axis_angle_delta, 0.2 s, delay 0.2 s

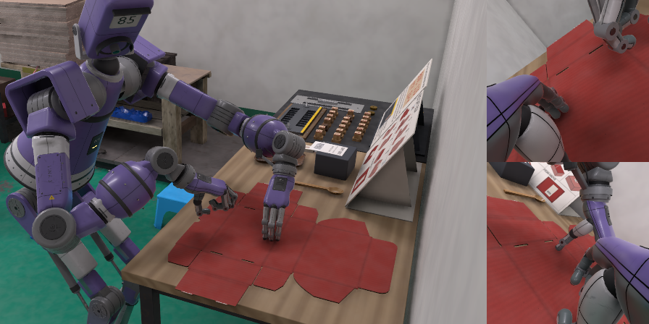R 473 -77 48, 18 10 -98, 86 46 21, 21, tips 17 22 106, 17 72 107, 6 44 74, -10 40 66. L 608 -25 16, 1 -2 -100, -11 99 -2, 89, tips 15 5 125, 21 -98 125, 4 -99 126, -12 -99 122. Base. Camera 940 -1153 764, -31 85 -43, 93 36 4

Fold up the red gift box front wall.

right position: -1.4 0.0 -0.6; rotation: -0.45 0.89 0.01 1.1; gripper: 2.5; thumb: -0.1 -0.4 0.0; index: -0.1 0.3 0.0; middle: 0.0 0.0 0.1; ring: 0.0 0.0 0.1
left position: -0.1 0.2 -1.3; rotation: 0.84 0.53 0.08 1.4; gripper: 8.9; thumb: 0.0 -0.2 0.0; index: 0.0 0.0 0.0; middle: -0.1 -0.3 0.1; ring: 0.0 0.0 0.0
base: 0.0 0.0 0.0
